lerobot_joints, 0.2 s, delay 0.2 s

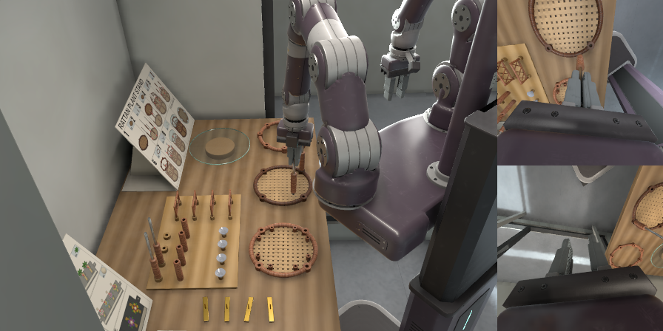R joints 21 -1 27 129 0 25 -1, 290 -275 309, 0 0 -100, 34 94 0, 30. L joints -25 32 29 105 -2 15 153, 369 46 180, 0 1 -100, -81 -58 -1, 7. Torso joints 812. Base. Camera -391 744 1010, 63 -44 -63, -61 -79 -5
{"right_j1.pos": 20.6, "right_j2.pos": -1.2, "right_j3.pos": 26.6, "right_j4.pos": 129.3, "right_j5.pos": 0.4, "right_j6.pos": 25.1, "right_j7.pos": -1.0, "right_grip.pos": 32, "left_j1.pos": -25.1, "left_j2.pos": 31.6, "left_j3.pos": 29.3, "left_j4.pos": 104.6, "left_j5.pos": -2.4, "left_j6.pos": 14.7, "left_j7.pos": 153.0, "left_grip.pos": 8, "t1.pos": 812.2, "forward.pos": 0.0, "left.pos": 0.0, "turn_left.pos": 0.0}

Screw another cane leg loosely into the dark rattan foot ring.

{"right_j1.pos": 20.6, "right_j2.pos": -1.2, "right_j3.pos": 26.6, "right_j4.pos": 129.3, "right_j5.pos": 0.6, "right_j6.pos": 25.0, "right_j7.pos": -1.2, "right_grip.pos": 32, "left_j1.pos": -30.6, "left_j2.pos": 33.8, "left_j3.pos": 29.1, "left_j4.pos": 102.2, "left_j5.pos": -0.3, "left_j6.pos": 15.0, "left_j7.pos": 164.0, "left_grip.pos": 0, "t1.pos": 812.3, "forward.pos": 0.0, "left.pos": 0.1, "turn_left.pos": 0.0}
